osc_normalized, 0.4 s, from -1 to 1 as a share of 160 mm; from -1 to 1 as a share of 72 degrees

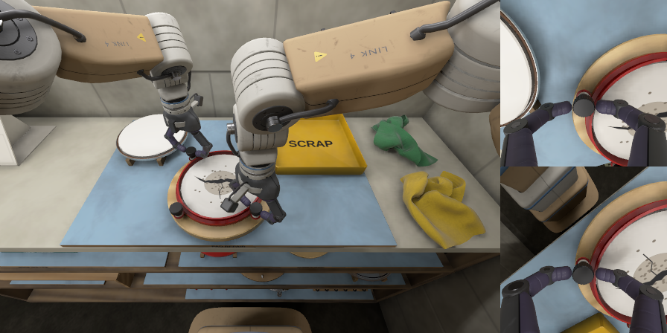R 344 -11 69, 0 0 -100, 63 77 0, 30, tips 0 -24 130, 0 23 131. L 521 162 68, 0 0 -100, -37 -93 0, 31, tips 0 24 130, 0 -23 131. Base. Head 0 49. Camera 108 1 489, 66 0 -75, 0 -100 0

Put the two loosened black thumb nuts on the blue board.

[-0.001, -0.003, 0.003, -0.001, 0.002, 0.132, 0.87, 0.000, 0.009, 0.002, 0.000, -0.029, -0.008, -0.004, -0.002, 0.002, 0.000, -0.002, 0.131, 0.85, 0.000, -0.011, -0.003, 0.000, 0.025, -0.010, 0.000, 0.000, 0.000, 0.000, 0.000]
